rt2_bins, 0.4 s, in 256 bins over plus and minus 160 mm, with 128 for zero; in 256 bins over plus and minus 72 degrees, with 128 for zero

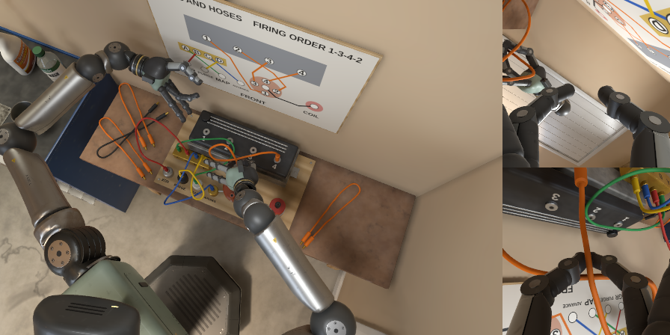R 551 170 255, 38 62 -69, -85 52 1, 0, tips 0 -6 145, 23 94 136, 0 6 146, -23 94 136. L 576 364 425, 42 -90 -10, 53 15 84, 25, tips 0 22 145, 23 -101 130, 0 -21 147, -23 -101 131. Base. Camera 349 -110 1309, 20 22 -96, 73 -68 0

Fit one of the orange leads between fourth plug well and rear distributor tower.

0 138 113 171 130 127 156 254 128 128 128 128 124 130 128 128 128 128 125 130 128 128 128 128 128 128 204 128 128 128 128 128 128 128 128 128 128 128 128 128 128 128
